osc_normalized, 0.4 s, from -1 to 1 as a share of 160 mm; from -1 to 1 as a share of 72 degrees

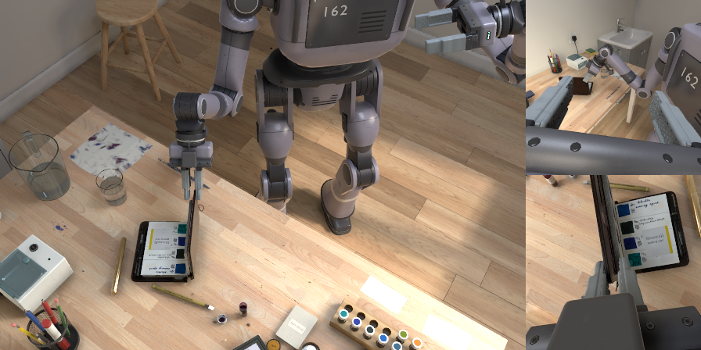R 424 -438 143, 55 -10 -83, -19 -98 -1, 16. L 359 76 487, -17 -96 -22, -97 20 -15, 94. Camera 1149 -423 1137, -60 13 -79, 19 98 1

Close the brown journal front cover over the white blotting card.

[-0.041, -0.189, -0.010, 0.179, -0.039, -0.048, 0.50, 0.000, 0.000, 0.000, 0.000, 0.000, 0.000, -1.00]
